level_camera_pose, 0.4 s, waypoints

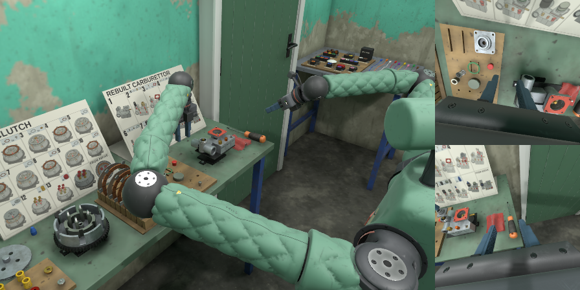R 235 610 1308, -62 62 49, 62 0 78, 48. L -117 669 1169, 0 100 0, 68 0 73, 38. Base. Camera 1626, 1 52 86, 100 -2 0
R559652577438562549562500578048 L471667542500600500568500573038 B500500500

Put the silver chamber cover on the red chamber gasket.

R559653577 L448677538500600500562500579038
